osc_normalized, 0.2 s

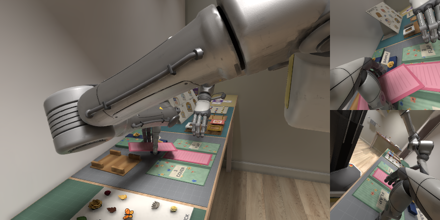R 477 -312 62, -3 13 -99, -19 97 14, 99, tips 9 -7 133, 25 109 135, 6 109 135, -11 109 131. L 587 -78 65, 0 0 -100, -74 67 0, 91, tips 10 2 134, 24 -105 136, 7 -106 135, -11 -105 131. Camera 97 542 426, 55 -79 -27, -83 -56 -4

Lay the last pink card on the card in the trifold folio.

[0.000, 0.000, 0.000, 0.000, 0.000, 0.000, -0.91, 0.000, 0.000, 0.000, 0.000, 0.000, 0.000, 0.000, 0.000, 0.000, 0.000, 0.000, 0.000, -0.156, -0.120, 0.007, 0.011, -0.008, -0.225, -0.74, 0.000, 0.000, 0.000, 0.000, 0.000, 0.000, 0.000, 0.000, 0.000, 0.000, 0.000, 0.000]
